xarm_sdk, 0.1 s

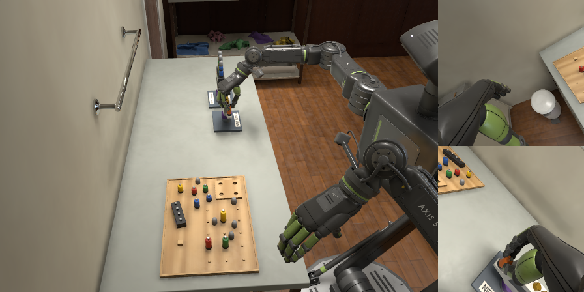R 358 -623 126, 0 1 -100, 100 6 0, 9, tips 13 31 123, 24 53 124, 7 58 124, -10 43 55, -22 41 51. L 455 223 336, 0 0 -100, -100 0 0, 96, tips 15 12 123, 21 -106 124, 4 -106 125, -13 -107 122, -28 -104 102. Base. Camera 758 646 949, -21 -76 -61, -96 28 -1
right.set_servo_cartesian([358.2, -623.3, 125.7, 179.7, -0.7, 93.5])
right.set_gripper_position(78)
right.move_thumb(13.5, 31.4, 123.5)
right.move_index(23.9, 52.7, 124.3)
right.move_middle(7.3, 57.6, 124.2)
right.move_ring(-10.0, 43.3, 55.5)
right.move_little(-21.8, 41.4, 50.5)
left.set_servo_cartesian([454.9, 223.4, 336.3, 179.9, 0.1, -90.0])
left.set_gripper_position(850)
left.move_thumb(15.0, 12.0, 123.1)
left.move_index(21.1, -105.7, 124.2)
left.move_middle(4.0, -106.2, 125.3)
left.move_ring(-12.6, -106.9, 121.5)
left.move_little(-28.2, -104.4, 102.2)
base.move(0.0, 0.0, 0.0)

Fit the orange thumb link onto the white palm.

right.set_servo_cartesian([358.9, -623.4, 128.4, 179.9, -0.7, 93.5])
right.set_gripper_position(0)
right.move_thumb(17.7, 57.0, 113.6)
right.move_index(20.7, 42.7, 120.5)
right.move_middle(5.9, 46.7, 119.6)
right.move_ring(-10.1, 43.1, 55.4)
right.move_little(-21.4, 41.5, 50.6)
left.set_servo_cartesian([455.4, 222.6, 336.1, 179.9, 0.1, -90.0])
